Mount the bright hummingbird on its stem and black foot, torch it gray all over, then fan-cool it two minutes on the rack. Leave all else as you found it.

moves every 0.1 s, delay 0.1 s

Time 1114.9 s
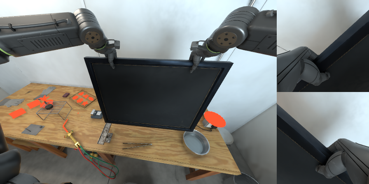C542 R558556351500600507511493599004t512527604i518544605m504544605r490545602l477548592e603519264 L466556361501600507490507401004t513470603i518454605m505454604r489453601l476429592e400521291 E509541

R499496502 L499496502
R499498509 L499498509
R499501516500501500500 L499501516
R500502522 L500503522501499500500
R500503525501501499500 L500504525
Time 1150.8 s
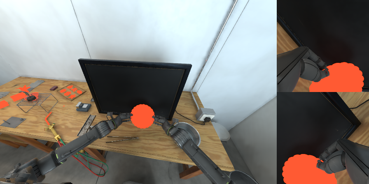C542 R522638340413508549545554571000t513535604i517545606m504544606r490542602l476540592e588625238 L483639345595507529528445421000t514466604i518455606m504457604r489458602l476459591e396615261 E509541

R477523512508501498500 L480522512509500499500
R480521512508500498500 L483520513508500499500
R482519513507500499500t501513495i502485494 L486518513507499499500
R485517514506501499500 L489515514506499499500
R487516514505501499500 L490514514506499500500l501501500
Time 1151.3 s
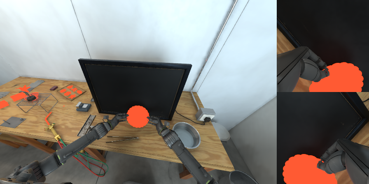C542 R514646345413504550546546576000t512535604i515545606m504544606r489542602l475540592e576630239 L476647350596503529527454415000t514466604i518455606m504457604r490458602l476459591e397616260 E509541

R488515514505501499500t499513495i499486494 L492513514506500500500
R489514514505501499500 L492513514506500500500
R489514515505501499500i497488495 L493512515506500499500
R489514515505501499500 L493512515505499499500
R489514515505501499500 L493512515505499499500
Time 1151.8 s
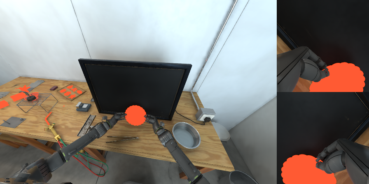C542 R510652351414501551547540579000t515534604i521544606m504543606r489542602l477540592e568632243 L471652356596500529526461412000t514466604i518455606m504457604r489458602l476460592e400618262 E509541

R489513514505501499500 L493512515505499500500
R490513514506501499500i498486494 L494512514506500500500
R492513513505501499500 L495511513506500500500
R493512512 L497511512l502502499
R495511510t496514494i493489495l500499499 L499510510
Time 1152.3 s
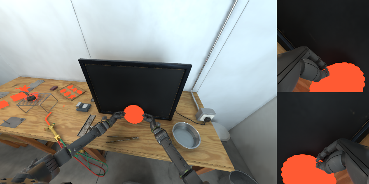C542 R507657356414498551547533581000t515533605i523544606m504543606r489542602l477540592e560632248 L468657361596497529526467409000t514466604i518456606m504456605r489457602l476460592e405619267 E509541

R496511509501500500500 L501509509
R498510508i495487494l501499499 L502509508
R499510508 L503509508l501500500
R499510508 L503508508
R499509507 L503507507
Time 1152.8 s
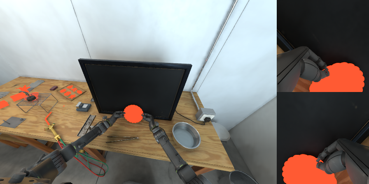C542 R506661360414497551547532582000t514533604i523544606m504543606r489542602l477539591e556631253 L467661366596496528526469409000t514466604i518455606m504457604r489458602l477461591e410620271 E509541

R499506506 L503505505
R499504503
Ri493487494m500498499r501496498
R499501500 L503499500
hold
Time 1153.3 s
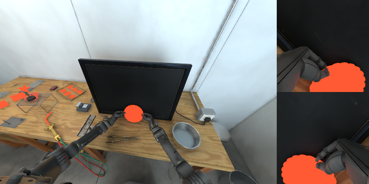C542 R506663362414497551547532582000t514533604i523543606m504543606r489542602l477539591e555630255 L467663367596497529526469409000t514466604i518455606m504456605r489458602l477461591e411621273 E509541

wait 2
R499501501i494485493l502500500 L503500500
R499502503499500500500 L503501501500499499500
R499503504 L503502502499498499500
R499503505499499500500t499514495i498486494 L503502502
R499503504 L503501502499498500500
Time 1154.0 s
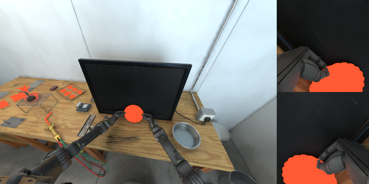C542 R506664363414497550547532582000t513534604i518544606m504543606r489542602l478540591e554630257 L467664368596496529527468409000t514466604i518455606m504457604r489458602l477461591e413621274 E509541

R499503503i500486494l500501500 L503501501
Ri502487495
R499502500 L503501500t503484494i499514495m500503499l499500500
Rl499500500
R499502500
